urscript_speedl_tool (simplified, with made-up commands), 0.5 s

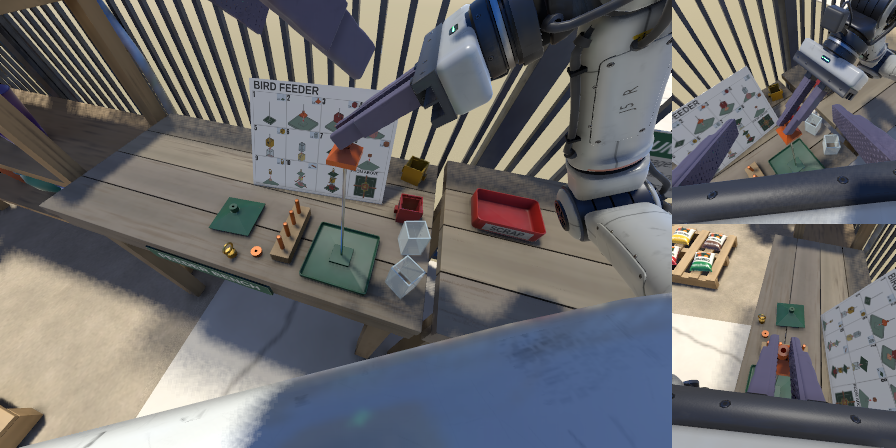R 12 183 290, -71 67 23, 30 -1 95, 15. L -34 60 244, 58 61 53, 67 1 -74, 128. Base. Head -12 54. Camera 542, 0 81 59, 100 0 0

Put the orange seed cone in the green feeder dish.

right: speedl(in_tool([-0.050, 0.000, 0.043, 0.00, 0.00, 0.00]), a=5)
right: rq_move(255)
left: speedl(in_tool([0.000, 0.000, 0.000, 0.00, 0.00, 0.00]), a=5)
left: rq_move(0)
set_base([0.000, 0.000, 0.000])
set_head([0.00, 0.00])
